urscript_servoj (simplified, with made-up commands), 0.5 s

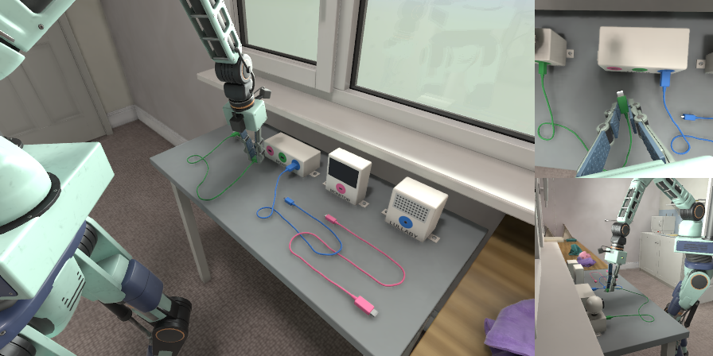R joints -46 52 8 101 -15 16 4, 359 444 75, 10 18 -98, 87 -49 0, 18. Torso joints 412. Base. Camera 423 -321 578, -3 79 -61, 100 0 -5
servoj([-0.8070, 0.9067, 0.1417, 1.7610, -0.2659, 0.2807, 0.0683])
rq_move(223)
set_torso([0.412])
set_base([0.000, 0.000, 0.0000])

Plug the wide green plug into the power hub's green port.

servoj([-0.8693, 0.9727, 0.0246, 1.6662, -0.1558, 0.2958, 0.2695])
rq_move(255)
set_base([0.000, 0.000, -0.0001])
